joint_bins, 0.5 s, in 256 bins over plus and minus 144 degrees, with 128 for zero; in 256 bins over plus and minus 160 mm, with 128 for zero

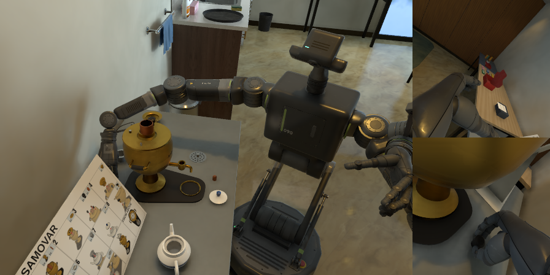R joints 79 70 -86 46 133 -63 -79, 504 -590 30, 0 0 -100, 77 64 0, 20, tips 16 29 124, 24 64 126, 6 65 125, -10 40 63, -21 39 57. L joints 67 46 -8 135 41 -97 117, 492 241 465, 73 -64 -24, -66 -75 -1, 96, tips 15 12 123, 21 -106 124, 4 -106 125, -13 -107 122, -28 -104 102. Torso joints 193. Base. Camera 1093 185 921, -69 -41 -60, -55 83 6

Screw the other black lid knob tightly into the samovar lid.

130 129 128 129 126 127 130 14 127 123 130 128 129 129 128 129 129 128 128 125 128 128 126 128 128 128 128 128 128 128 255 128 128 128 128 128 128 128 128 128 128 128 128 128 128 128 128 128 128 128
